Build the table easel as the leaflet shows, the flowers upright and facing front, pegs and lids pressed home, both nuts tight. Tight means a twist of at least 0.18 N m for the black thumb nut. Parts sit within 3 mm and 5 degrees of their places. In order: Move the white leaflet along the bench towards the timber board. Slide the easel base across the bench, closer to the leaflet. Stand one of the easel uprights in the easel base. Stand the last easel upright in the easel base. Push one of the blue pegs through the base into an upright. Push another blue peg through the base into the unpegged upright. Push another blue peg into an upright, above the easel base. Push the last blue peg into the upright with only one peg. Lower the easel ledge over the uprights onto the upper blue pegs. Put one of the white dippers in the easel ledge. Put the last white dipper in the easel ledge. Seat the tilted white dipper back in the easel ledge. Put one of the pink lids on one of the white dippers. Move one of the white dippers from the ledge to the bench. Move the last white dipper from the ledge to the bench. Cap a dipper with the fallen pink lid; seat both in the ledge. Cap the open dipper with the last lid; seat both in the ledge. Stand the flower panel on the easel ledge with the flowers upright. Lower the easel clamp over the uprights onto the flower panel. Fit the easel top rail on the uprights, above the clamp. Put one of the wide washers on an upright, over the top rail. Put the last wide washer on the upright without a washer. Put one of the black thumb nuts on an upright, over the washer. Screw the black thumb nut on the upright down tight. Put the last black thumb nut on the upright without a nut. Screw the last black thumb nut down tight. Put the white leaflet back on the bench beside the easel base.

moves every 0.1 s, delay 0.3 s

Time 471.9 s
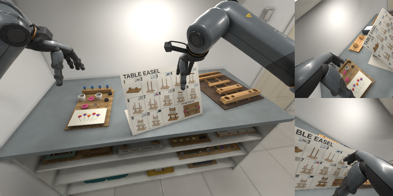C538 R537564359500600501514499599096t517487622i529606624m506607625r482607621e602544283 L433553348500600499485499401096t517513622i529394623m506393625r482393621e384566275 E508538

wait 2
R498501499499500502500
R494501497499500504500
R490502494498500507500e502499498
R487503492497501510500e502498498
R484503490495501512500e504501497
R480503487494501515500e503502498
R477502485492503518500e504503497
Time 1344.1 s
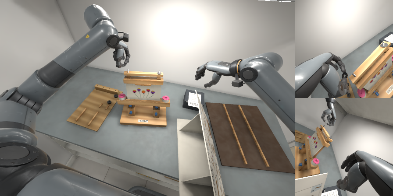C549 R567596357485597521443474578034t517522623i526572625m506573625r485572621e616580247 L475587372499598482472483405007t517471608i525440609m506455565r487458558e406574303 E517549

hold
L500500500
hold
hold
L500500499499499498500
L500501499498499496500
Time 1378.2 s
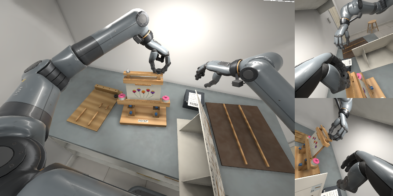C549 R567596357485597521443474578034t517522623i526572625m506573625r485572621e616580247 L516589367498598481402494481024t518473623i525433625m506432625r487459558e427561319 E517549

L503500500500447510500t500497500i500503500m500504499r500500505
L503500500501447510500t500491501i499509500m500506500
L502500499501450509500t500489501i499511500
L501499500501469506500t500496500i500505500m500505500
L501499500500489503500t500502500i500502500m500503500
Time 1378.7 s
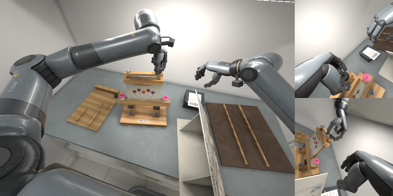C549 R567596357485597521443474578034t517522623i526572625m506573625r485572621e616580247 L517589367499598480465481408031t517477623i526429625m506430624r487460566e424556319 E517549

Lt502488496i500505498m500507497r500500499
L499500499500504500500t503475491i499511496m500511495r500500497
L499500499500523496500t503473491i499511496m500511495e483498495
L499499499499543492500t502477493i499510497m500510496r500500497
L497499500499552490500t502476492m500511496r500500497
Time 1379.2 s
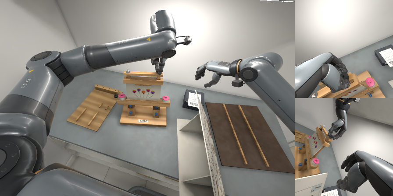C549 R567596357485597521443474578034t517522623i526572625m506573625r485572621e616580247 L517589367499598481502481402019t517471623i525437624m506435625r487460566e433555322 E517549

L497500501499553489500t502474490i499512496m500513495r500500497
L498500501499554489500t503471488i499514495m500515493r500500497
L498500502500554490500t503470487i499515494r500500497
L498500502500554489500t503470488i499515495
L499500502499550490500t502477492i499511497m500512496
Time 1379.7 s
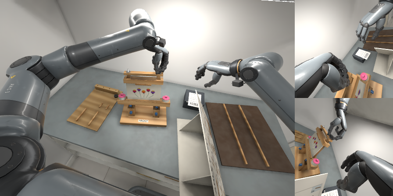C549 R567596357485597521443474578034t517522623i526572625m506573625r485572621e617580247 L517589366498598480427485434017t517469623i525437624m506435625r487460561e422556318 E517549

L500500502499531493500t500492498i500504499m500504499r500500501
L500500501t500501500i500499500m500499500
Li500499500
L500500500500496501500t499501500i500498500m500498500
L500501501500477505500t499502500i500498500m500498500
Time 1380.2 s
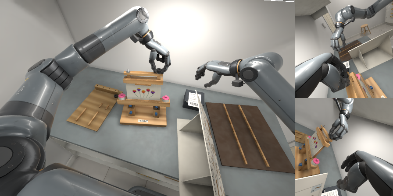C549 R567596357485597521443474578034t517522623i526572625m506573625r485572621e616580247 L516589367499598481400500505018t518470624i525436624m506435625r487460560e429560320 E517549

L500500501500458508500t499506500i501494500m500494500r500500501
L500499499501449509500t499507500i501493500r500500504
L501499498501447510500m500497500r500500505
L503500498500447510500t500502500i500498500r500500504
L503500500500447510500t500495500i500503500m500503500r500500503e513489507
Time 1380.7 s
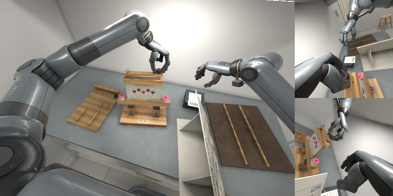C549 R567596357485597521443474578034t517522623i526572625m506573625r485572621e616580247 L516589367498598481408491463029t517475624i526431625m506429625r487460561e424559318 E517549

L503500500501447510500t500494500i499509500m500509500
L502499500501450509500t500494500i499511500m500511500
L501500500501469506500t500495500i499505500m500506500
L500500500500489503500t500501500i500502500m500501499
Lt501488497i500504498m500506497r500499499
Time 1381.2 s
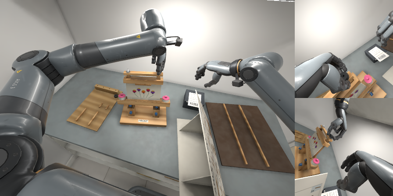C549 R567596357485597521443474578034t517522623i526572625m506573625r485572621e616580247 L517589366499598481483481403025t517474624i525433625m506433625r487460566e426554320 E517549

L499500499500504500500t503477492i499511496m500512494r500500497
L500500499500523496500t503473490i499512496m500514494
L499500499499542492500t502480493i499509497m500511495r500500497
L497499500499552490500t502478493i499511497m500513495r500500497e471504488
L497500500499554490500t502476491i499513496m500515494r500500497
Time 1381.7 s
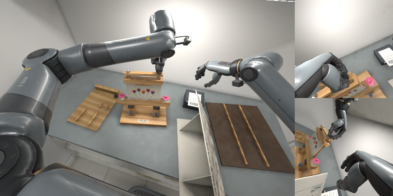C549 R567596357485597521443474578034t517522623i526572625m506573625r485572621e616580247 L517589366498598481495481402017t517471623i525438624m506436624r487460565e432553322 E517549

L497500501500554489500t502472489i499514495m500516493r500500497
L498500502499553489500t502471488i499515494r500500497
L498500502499553490500m500516493
L498500502499550490500i499514495r500499498
L499500501499532493500
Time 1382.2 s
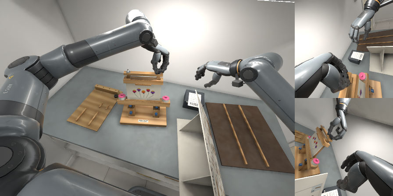C549 R567596357485597521443474578034t517522623i526572625m506573625r485572621e616580247 L516589366498598481414489450017t518470623i525438624m506436624r487460560e421556318 E517549

L500500501500512497500
Lr500499499
hold
Lt501479492i499511496m500512495
Lt500493498i500504499m500504499
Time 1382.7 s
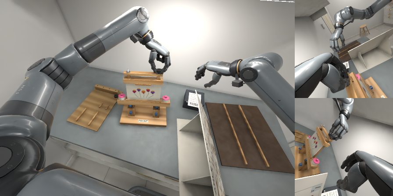C549 R567596357485597521443474578034t517522623i526572625m506573625r485572621e616580247 L516589366499598481400500506017t518470623i525438624m506436624r487459558e429560320 E517549

Lt500501500i500499500m500499500r500501501
L499500501500499500500t500501500i500499500
L499500501500495501500t500501500i500498500m500498500
L499500501500477505500t500502500i500498500m500498500
L500500500500458508500t500505500i501495500m500495500r500500501
L500500499501449509500t499506500i501493500m500494500r500501505
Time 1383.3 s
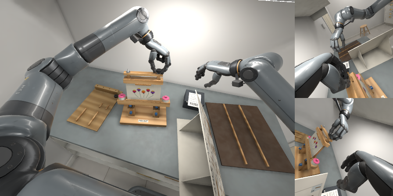C549 R567596357485597521443474578034t517522623i526572625m506573625r485572621e616580247 L516589367499598481400500504021t518473623i525436624m506434625r487459558e429560320 E517549

L501499499501447510500i501493500m500496500r500501506e488486496
L503499499500447510500t499502500i500497500r500501506
L504500499500447509500t499497500i500503500m500504499r500500505
L503500500501447510500t500491500i499510500m500510499
L502500500501450510500t500497500i500502500m500502499
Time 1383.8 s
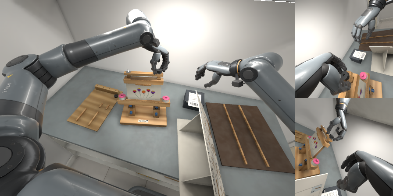C549 R567596357485597521443474578034t517522623i526572625m506573625r485572621e617580247 L516589367498598481431485430034t517478623i526427625m506428625r487460563e421555318 E517549

L501499500501469506500t501488498i500505499m500505499r500499498e522494508
L501500499500489502500t502478493i499509497m500509496r500500497
L499500499t503470488i499514495m500515494r500500497
L499500500500504500500t503473489i499511496m500515494r500500497
L499500500500523496500t503476491i499510497r500500497
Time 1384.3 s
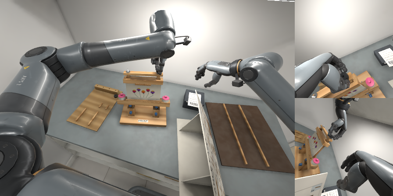C549 R567596357485597521443474578034t517522623i526572625m506573625r485572621e616580247 L517589367499598481502481402021t517471623i525434624m506433624r487460566e431552322 E517549

L498500500499543492500t502481494i499507498m500513496r500500497
L497500500499552490500t502478492i499509498m500514495r500500497
L497500501499554490500t502475490i499511497m500515494
L498500502499554490500t501473489r500499497
L498501502499554489500
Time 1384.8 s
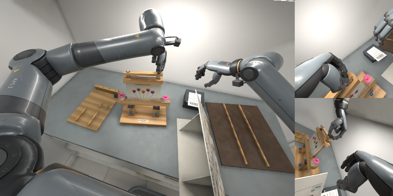C549 R567595357485597521443474578034t517522623i526572625m506573625r485572621e616580248 L517589366498598481460482410017t518469623i525436623m506434624r487460561e425553320 E517549

L499501502499554489500i499511496
L499501502499550490500t501479492i499509497m500512495r500499499
L500501501499531493500t500493498i500503499m500504499r500500501
L500501501500511497500t500501500i500499500m500499500
Lt500501500i500499500
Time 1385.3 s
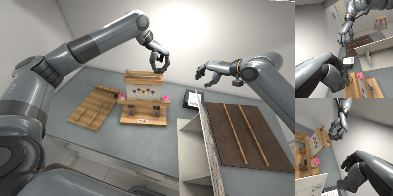C549 R567595357485597521443474578034t517522623i526572625m506573625r485572621e616580248 L516589367498598481401495487017t518469623i525436624m506435624r487459557e424557319 E517549

L500500501500496501500t499501500i500498500m500498500
L500500501500477505500t499502500i500498500m500498500e484493495
L501500501500458508500t499506500i500495500m500495500r500501501
L501500499501449509500t498507500i501494500m500496500r500501504
L501499498501447509500i500495500r500501506
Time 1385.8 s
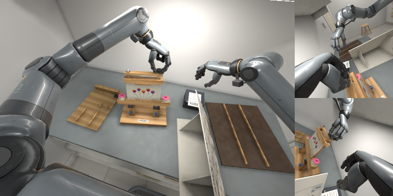C549 R567595357485597521443474578034t517522623i526572625m506573625r485572621e616580248 L516589367498598481400498498022t519472623i525434624m506432624r487459558e428559320 E517549

L502499498501447509500i500498500r500500506
L503500499500447510500t499497501i500501501m500502501r500500505
L504500500500447510500t500491501i499508501m500508501
L502500500501450509500t500489500i499511500m500510500r500500501e530491512
L501500500501469506500t500496499i500503499m500503499
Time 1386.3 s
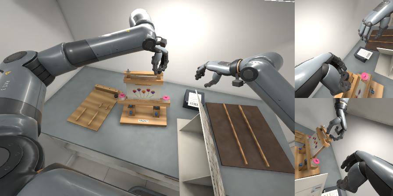C549 R567595357485597521443474578034t517522623i526572625m506573625r485572621e617580248 L516589367498598481446483418034t517478623i526427624m506428624r487460565e421553318 E517549

L500499500500489503500t501487496i500504498m500506497r500500498
Lt503475491i499508497m500512494r500500497
L499500500500503499500t504470488i499513496m500516493r500500497
L499499500500522496500t503472489r500500497
L499499500499543492500t503472489i499513496m500517493r500500497
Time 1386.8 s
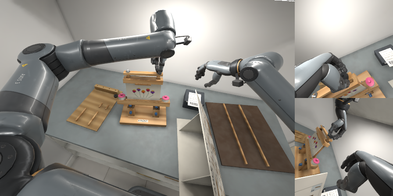C549 R567595357485597521443474578034t517522623i526572625m506573625r485572621e616580247 L517589367499598481502481402019t517470623i525435624m506434625r487460566e431550322 E517549

L498499500499552490500r500500497
L497500501500554490500r500500497
L497500501500554490500t503471488m500516493r500500497
L498500502499554489500
L499500502499554489500r500499498
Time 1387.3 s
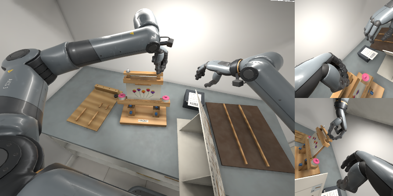C549 R567595357485597521443474578034t517522623i526572625m506573625r485572621e617580247 L517589366498598480442483420017t517469623i525437624m506435624r487460561e422552319 E517549

L499500502499550490500
L500500502499532493500
Lr500499499
L500500500
hold
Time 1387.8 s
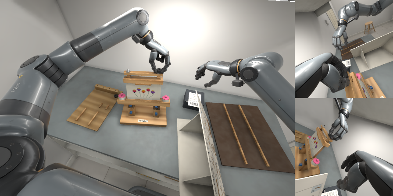C549 R567595357485597521443474578034t517522623i526572625m506573625r485572621e617580247 L516589367499598481400499501017t517469623i525437624m506435624r487459558e427557320 E517549

hold
Lt502478492i499510497m500512495r500499500
Lt500492498i500503499m500504499r500499500
Lt500501500i500499500m500499500r500501500
L500500501500496501500t500501500i500499500m500499500r500501500
L500500501501477505500t500501500i500499500m500499500
L500500501501457508500t500502500i500498500m500498500
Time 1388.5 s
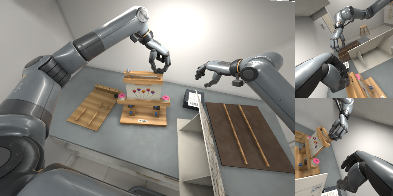C549 R567595357485597521443474578034t517522623i526572625m506573625r485572621e616580248 L516589366499598481400500506018t518469623i525436624m506434625r486457557e429558321 E517549

L500500499501449509500t500506500i501494500m500495500r500500502e478484492
L501499499500448509500t499507500i501493500r500501505
L503499499500447509500i501494500r500502506
L503500499500447510500t499496500i500502500m500504499r500501508
L503500500501447510500i499510500m500506499
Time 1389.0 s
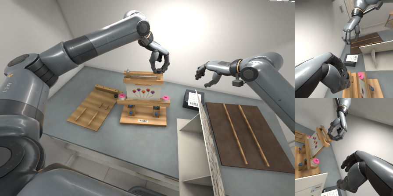C549 R567596357485597521443474578034t517522623i526572625m506573625r485572621e617580247 L516589367498598481412489454026t518474623i525432624m506431625r487458557e421554318 E517549

L502500500501450510500t500492500m500505500
L501500500501468506500t500496500i500504500m500504500
Lt500501500i500499500m500504500
L499500500499498501500t501496499i500502500m500503499
L499500499499504500500t502483495i499508498m500507497r500500497
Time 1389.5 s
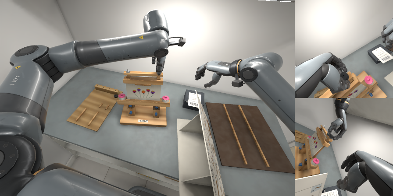C549 R567596357485597521443474578034t517522623i526572625m506573625r485572621e616580247 L517589366499598481492481402023t516473624i525435624m506433624r487460567e429550321 E517549

L500500499500523496500t502481495i499509498m500507497e484499495
L499500499499543492500t501486496i500506498m500506497r500500497
L497500500499552490500t501483495i499508498m500508497r500500497
L496500501500553490500t501480493i499509497m500510496r500500497
L497500501500553490500t502477492i499511497m500511496r500500497
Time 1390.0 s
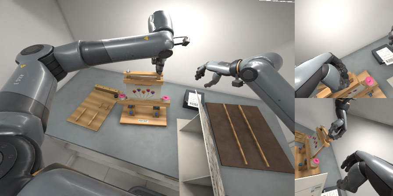C549 R567596357485597521443474578034t517522623i526572625m506573625r485572621e616580247 L517589366498598481488481403018t517471623i525436624m506435624r487460565e428550321 E517549

L498500502499554489500t502475491i499513496m500513495r500500497
L499500502499554489500t502472489i499514495m500514494
L499501502499550490500t502479492i499511496m500510495
L499501502499531493500t500492498i500503499m500503499r500500501
L500500501t500501500i500499500m500499500
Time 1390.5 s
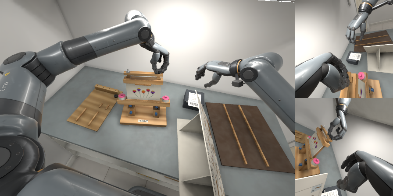C549 R567596357485597521443474578034t517522623i526572625m506573625r485572621e616580248 L516589366498598481409490459017t517470623i525437624m506435624r487460560e421554318 E517549

L500500501500502500500t500501500i500498500m500498500
L500500501500496501500t500501500i500498500m500498500
L500500501500477505500t499502500i500498500m500498500
L500500501500458508500t499505500i501494500m500495500r500500501e474485491
L500499499501449509500t499506500i501494500r500500504
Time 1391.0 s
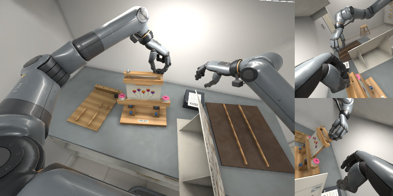C549 R567596357485597521443474578034t517522623i526572625m506573625r485572621e616580248 L516589367499598481400500505021t518472623i525435624m506433624r487460560e428557321 E517549

L501499497501447510500i501495500r500500505
L503499498501447510500i500498500r500500504
L503500500501447509500t500497500i500502500m500502500r500500503
L503500500501447509500t500490500i499509500m500508500
L502500500500450509500t500492500
